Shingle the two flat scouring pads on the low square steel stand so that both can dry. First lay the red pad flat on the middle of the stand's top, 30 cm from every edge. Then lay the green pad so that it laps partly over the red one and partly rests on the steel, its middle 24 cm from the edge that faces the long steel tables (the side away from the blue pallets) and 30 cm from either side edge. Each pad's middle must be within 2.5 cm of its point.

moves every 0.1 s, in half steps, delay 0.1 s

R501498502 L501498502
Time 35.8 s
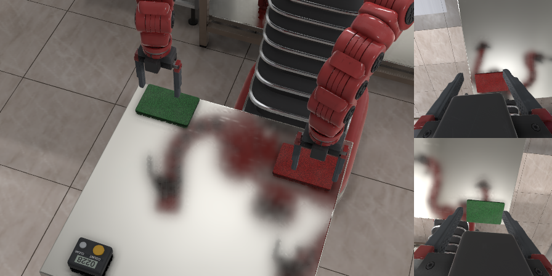C555 R474824516500600500406500535080e479762564 L561819452500600501406500535080e588725486

R523504493496506496500
R556510479486518489500e507530510
R592518465479528484500e516544514
R612520456473534478500e521550519
R623522450471536477500e527544522
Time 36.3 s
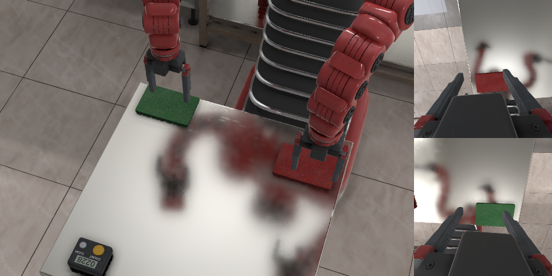C555 R485827512506599492411509544080e481767566 L561819452500600501406500535080e588725485

R626522448470538475500e531544527
R629524449470540475500e538546526
R628522448467540474500 L501496502
R628522448467540474500
R627522450467538474500
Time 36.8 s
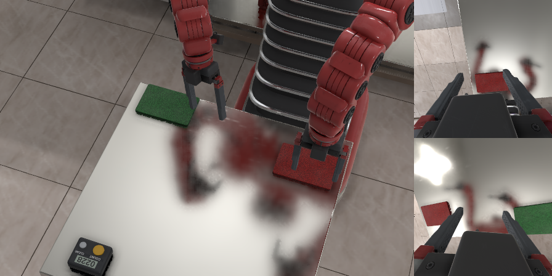C555 R508832502515594470428532562080e488776571 L561819452500600501406500535080e588725485

R626520448467538474500
R625520451469538473500e563556520
R624518449467538474500e568556515
R624520452467538474500
R618518450467538474500
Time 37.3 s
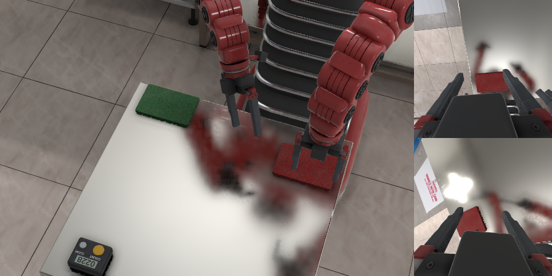C555 R532837491519583447452555568080e501787574 L561819452500600501406500535080e588725485

R608516457467538474500
R604516457471536477500
R605522459472532480500
R615528456475528481500
R623536455477526485500
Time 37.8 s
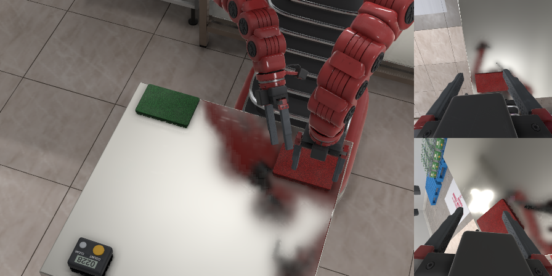C555 R552841482516568428478573565080e520801576 L561819452500600500406500535080e588725485

R618540459481524485500
R608536466483520488500
R584530481489514492500
hold
R528506497
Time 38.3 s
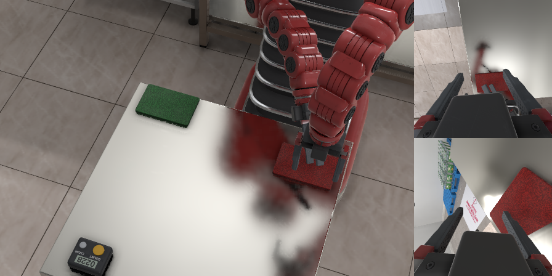C555 R570848475510560420492580559080e544809576 L561819452500600500406500535080e588725485

R511498499497500499500
hold
hold
R501500502
R501508502
R501518502
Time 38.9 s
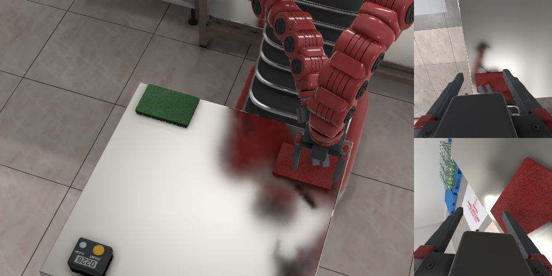C555 R571848475511559420492581558080e545809576 L561819452500600500406500535080e588725485

R499522503e494506496
R496522502e491506496
R478514495
R456506488
R432504480
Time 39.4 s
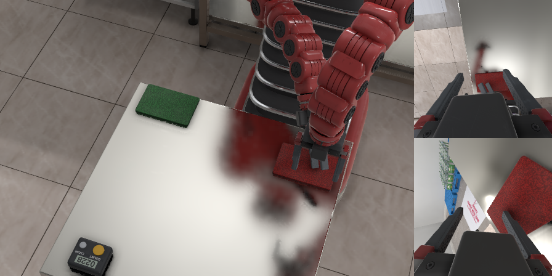C555 R569851474511559420492581558079e543810576 L561819452500600500406500535080e588725485

R421504477
R415502473
R413502474
R412504475
R411504473
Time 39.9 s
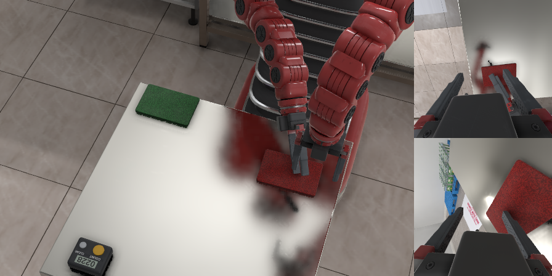C555 R556851470511559420492581558079e531808572 L561819452500600500406500535080e588725485

R411502473
R413502474
R414502476e431474474
R412502477e434470475
R412502475
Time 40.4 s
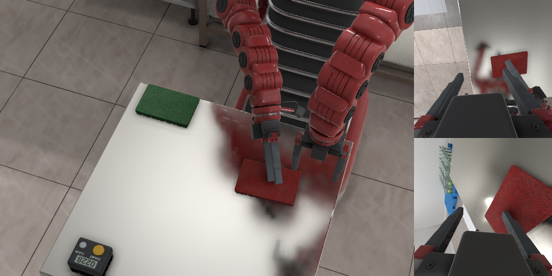C555 R540852465511559420492581558079e518804567 L561819452500600500406500535080e588725485

R411504473
R411502473
R412500472
R409500474
R408502472
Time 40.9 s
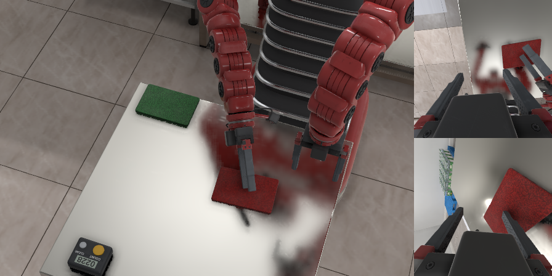C555 R524852460512559420492581559079e508797562 L561819452500600500406500535080e588725485

R410502471
R412500470
R413502474
R419502476
R419502476
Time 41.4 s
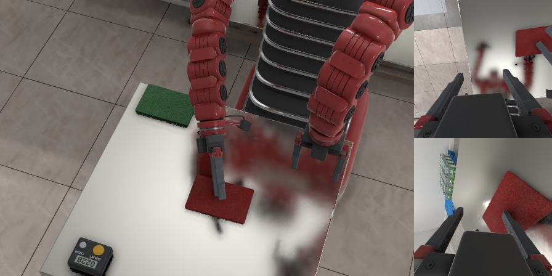C555 R508852455511559420492581559079e505797557 L561819452500600500406500535080e588725485

R427500474
R448500481
hold
hold
hold
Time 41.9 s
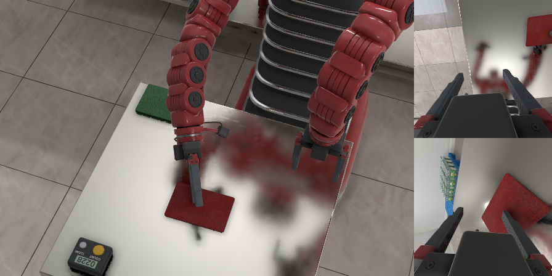C555 R496852451511559420492581558079e503796552 L561819452500600500406500535080e588725485

hold
hold
R514500506
R525500510
R529500513
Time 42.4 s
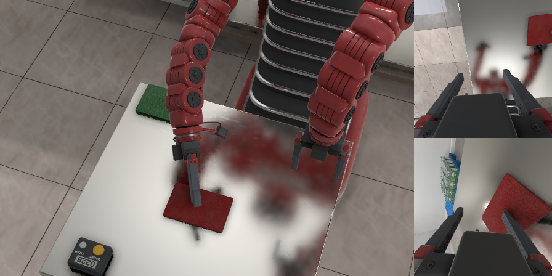C555 R497852451511559420492581558079e503797552 L561819452500600501406500535080e588725485

hold
hold
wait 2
L501498502
R505496502
R502474508
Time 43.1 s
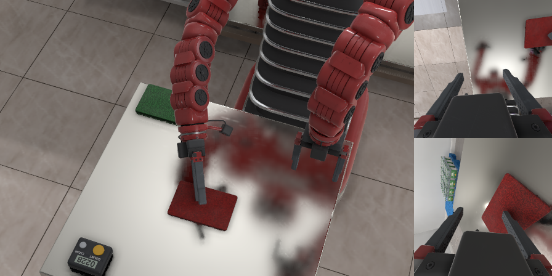C555 R499852452511559420492581558079e504797554 L561819452500600500406500535080e588725485

R497446517500502500500
R487420538
R481414565500502500500
R473438598499504498500
R467468626499504498500e446488625
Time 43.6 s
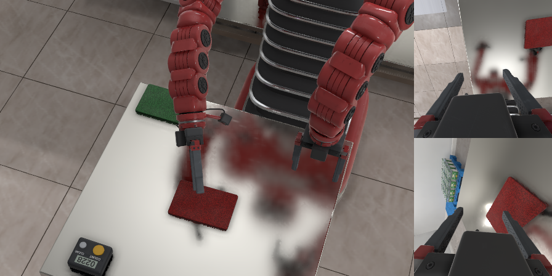C555 R496841458509559420492581558080e495790565 L561819452500600501406500535080e588725485

R463494641499504498500e463510641
R458504650499504498500e477518648
R455508652501504497500e492520647
R455506652499506498500e504516643
R453508653499506498500e514514640
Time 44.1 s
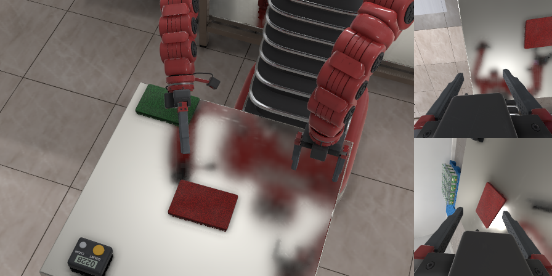C555 R488840485506559420494581559080e490791592 L561819452500600501406500535080e588724485

R454510650499506498500e528518633
R452520647499506498500
R457528638
R464534621
R468530597498502501500
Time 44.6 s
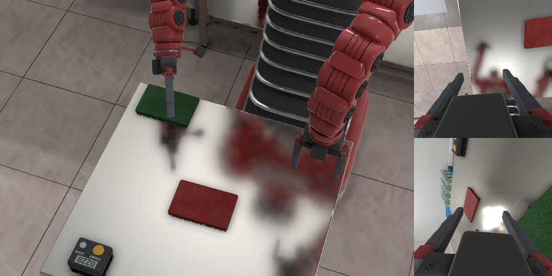C555 R479844513503560420498580559080e496794616 L561819452500600501406500535080e588724485

R480522563
hold
R496504515500500500500
hold
hold
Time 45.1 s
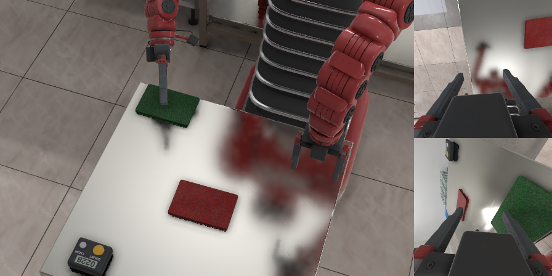C555 R476848523502559419498581559080e499796621 L561819452500600500406500535080e588724485

hold
hold
hold
R501496502
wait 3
R501508502
R501520502
R501526502
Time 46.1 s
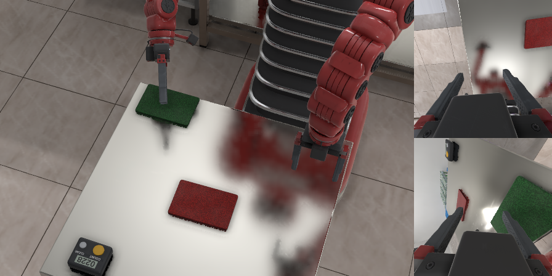C555 R476848523503559419498581559080e499797621 L561819452500600500406500535080e588724485

R503524505
R508514521
R514506538
R520504553
R521500561500500500500
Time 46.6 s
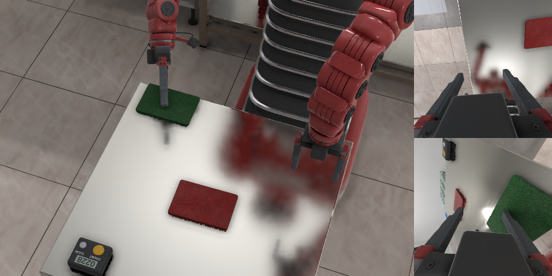C555 R477851526502558419498581558080e502798623 L561819452500600500406500535080e588724485

R520480557496502500500
R516462555488504499500
R517456565476508501500
R520462581465510502500
R523478600456514502500
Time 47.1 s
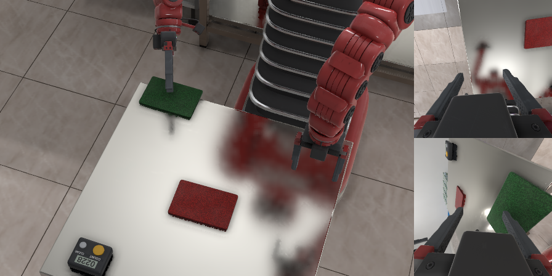C555 R480847537500553415499585553080e514798633 L561819452500600501406500535080e588725485

R524494606451516504500
R520528590451516504500
R515560566453514505500
R510582538460512504500
R505588515463512503500
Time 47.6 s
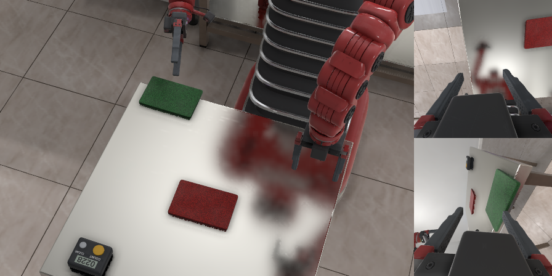C555 R483851555490526404501597526080e532812632 L561819452500600500406500535080e588725485

R503568483468510503500e465560435
R497540454470510502500e459548431
R496516446476506501500
R497502459
hold
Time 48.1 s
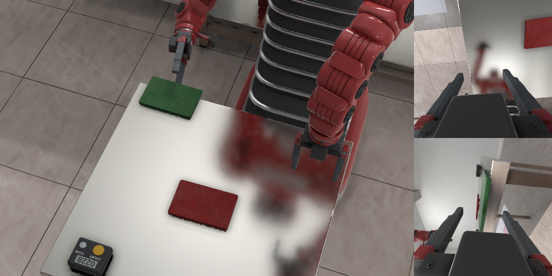C555 R482862551483504402500600504080e526821621 L561819452500600500406500535080e588724485

hold
hold
hold
R500498500500500500460
R500498500500500500460
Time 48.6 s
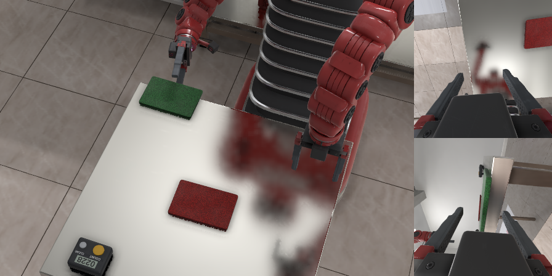C555 R482862549483503402501600503080e525821620 L561819452500600500406500535080e588724485

R501498502500500500460
R501498502500500500460
R501498502500500500460
R501498502500500500466
hold
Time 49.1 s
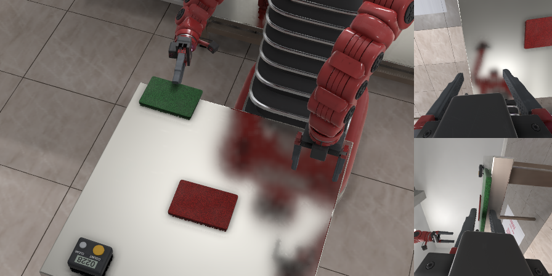C555 R482862549483503402501600503011e525821620 L561819452500600500406500535080e588724485

hold
hold
R498498501
R498494501502500499500
R499478498508498498497
R502456495513496496500
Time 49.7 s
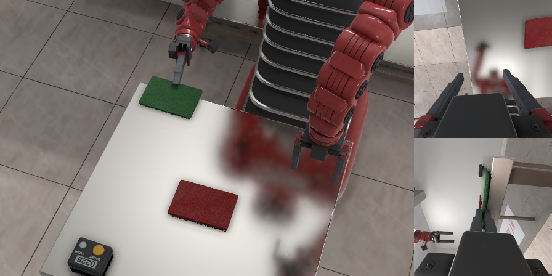C555 R482861549483504402501600504005e526821621 L561819452500600500406500535080e588724485

R507440479517490494500
R517434454519482493506e520468517
R523440429521472494500
R532450406524464495500
R535458391525460496500
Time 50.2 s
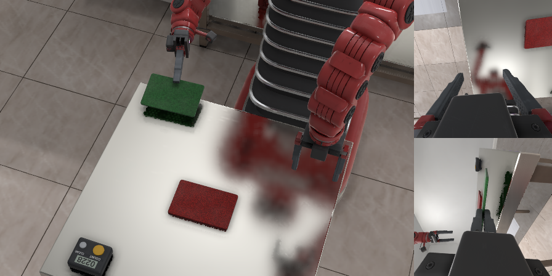C555 R484852542494518402504598518004e529815623 L561819452500600501406500535080e588725485

R538466383525458496500
R541470375523456497500
R543476371521454501500
R545482366518454505500
R548490362514454506500
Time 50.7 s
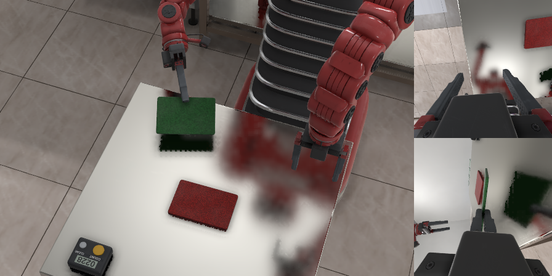C555 R492846518522533408498594533004e511812611 L561819452500600500406500535080e588725485

R549494360513456507500
R551498361511456508500
R549504369509458509500
R545506379507462510500
R539518403508470507500
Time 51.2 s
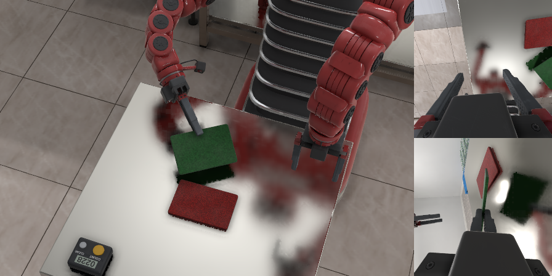C555 R500846492546540421483591537004e497808582 L561819452500600500406500535080e588724485

R529528432505478506500
R520528459
hold
R505508493
hold
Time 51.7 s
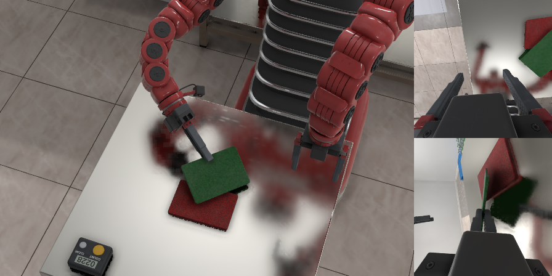C555 R505850480554544428476590536004e494805569 L561819452500600500406500535080e588724485

hold
hold
R501498502500500500540
R501498502500500500540
R501498502500500500540
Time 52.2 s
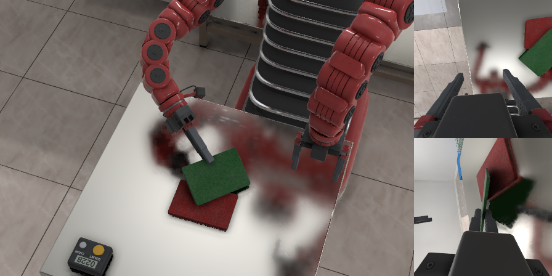C555 R505851480554544428476590537022e494805569 L561819452500600500406500535080e588724485

R501498502500500500540
R501498502500500500540
R501498502500500500529
hold
hold
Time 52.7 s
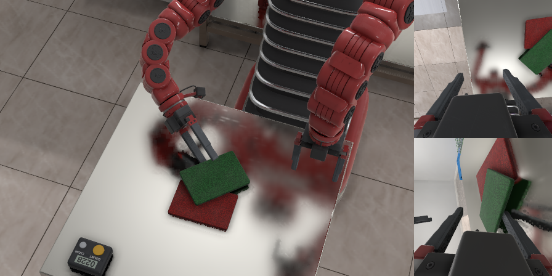C555 R505851480554544428476590537080e494805569 L561819452500600500406500535080e588724485

R499498503
R493498517
R485494532
R477484547
R472470556
R467448559
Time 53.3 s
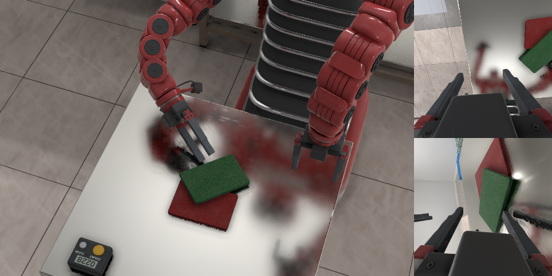C555 R502849486554544428476590537080e493806574 L561819452500600501406500535080e588724485

R461426557
R461418555
R466420548
R476444537
R486466521
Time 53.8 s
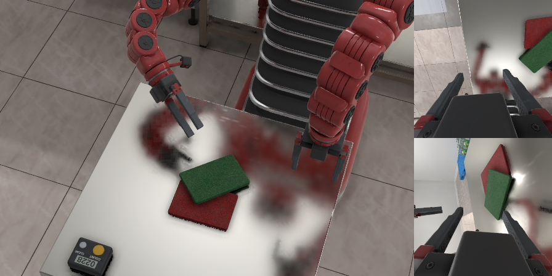C555 R495836496553545428475589537080e489802584 L561819452500600501406500535080e588724485

hold
hold
hold
hold
hold
